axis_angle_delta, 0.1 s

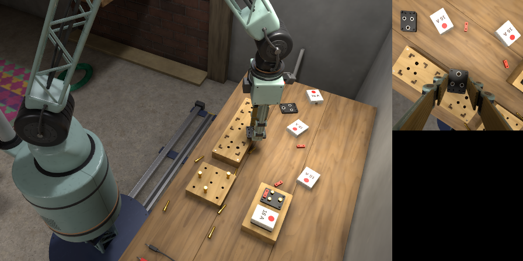R 392 -528 96, 2 -2 -100, -88 -48 -1, 49. Base. Camera -320 -694 886, 58 32 -75, 49 -87 0

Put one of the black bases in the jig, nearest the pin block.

position: -3.6 3.2 -0.7; rotation: 0.08 0.04 -1.00 16.6; gripper: 3.9
